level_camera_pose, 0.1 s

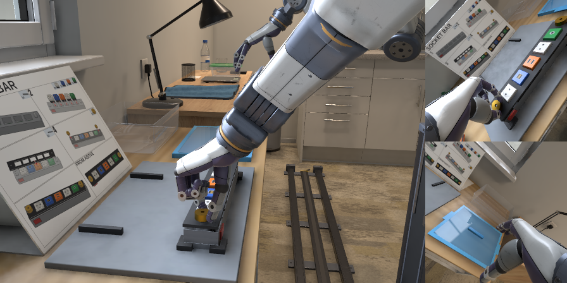R 134 132 1226, 0 100 0, -99 0 14, 96, tips 15 -12 123, 21 106 124, 4 106 125, -13 107 122, -28 104 102. L -11 295 596, -1 100 -2, 87 0 -48, 3, tips 7 -32 125, 26 -57 124, 7 -44 70, -9 -41 63, -22 -40 57. Base. Camera 368, 0 28 96, 100 0 0
R534533557500600500401500514096t500500500i500500500m500500500r500500500l500500500 L497574399499600498587500452003t500500500i500500500m500500500r500500500l500500500 B500500500

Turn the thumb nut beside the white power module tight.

R533533557 L496574399499600498587500451001t492498499i505497501m500500499r500500499
